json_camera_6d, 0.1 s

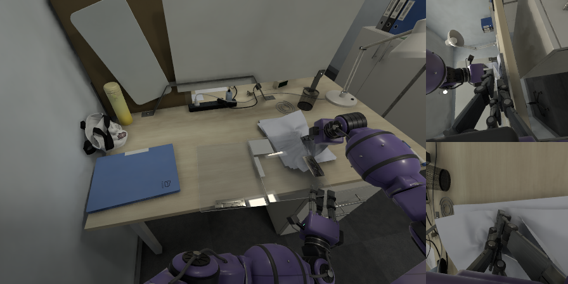R 437 -16 807, 4 16 99, -7 99 -15, 0. L 374 177 620, 44 -66 61, 4 69 72, 1. Camera 599, 0 -70 -72
{"right": {"position": [0.437, -0.016, 0.807], "rotation": [0.997, 0.061, -0.052, -0.068, 0.986, -0.152], "gripper": 0.000}, "left": {"position": [0.374, 0.177, 0.620], "rotation": [0.898, 0.288, -0.332, 0.043, 0.695, 0.718], "gripper": 0.001}}

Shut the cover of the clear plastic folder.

{"right": {"position": [0.439, 0.001, 0.826], "rotation": [0.996, 0.069, -0.059, -0.078, 0.981, -0.176], "gripper": 0.000}, "left": {"position": [0.376, 0.187, 0.612], "rotation": [0.894, 0.286, -0.344, 0.054, 0.694, 0.718], "gripper": 0.000}}
